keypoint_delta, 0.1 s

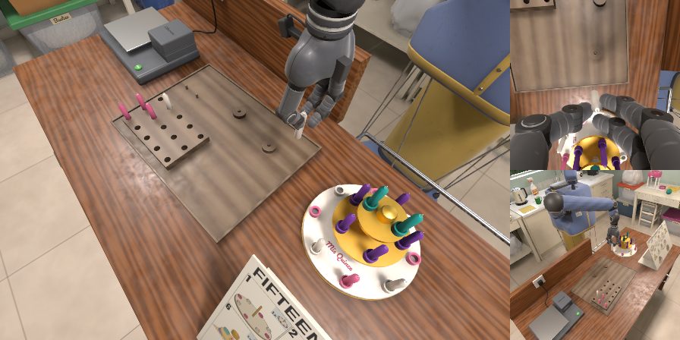R 94 368 331, 0 100 4, 81 -2 58, 3, tips 0 -14 176, 15 15 179, -15 7 176. Camera 594, 0 86 50, 100 0 0

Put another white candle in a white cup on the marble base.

R546493474506501502496501499t500504498i500494497m500500500
